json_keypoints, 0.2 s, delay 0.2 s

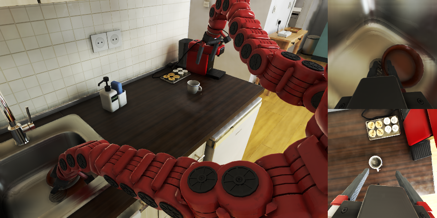R 713 -381 1092, 23 -6 -97, -24 -97 0, 80. L 780 423 785, 49 31 -82, 67 -73 12, 26. Camera 180 453 1459, 58 -58 -57, -71 -71 1
{"right": {"points": [685.1, -374.3, 1208.4, 725.1, -332.6, 1092.0, 701.4, -429.8, 1092.0]}, "left": {"points": [721.0, 386.6, 882.6, 795.4, 406.4, 787.6, 764.4, 440.5, 781.8]}}

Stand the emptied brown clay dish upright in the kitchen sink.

{"right": {"points": [684.6, -374.6, 1208.7, 724.7, -333.0, 1092.3, 701.0, -430.1, 1092.3]}, "left": {"points": [721.6, 385.0, 951.0, 809.1, 390.6, 858.4, 751.5, 454.3, 848.2]}}
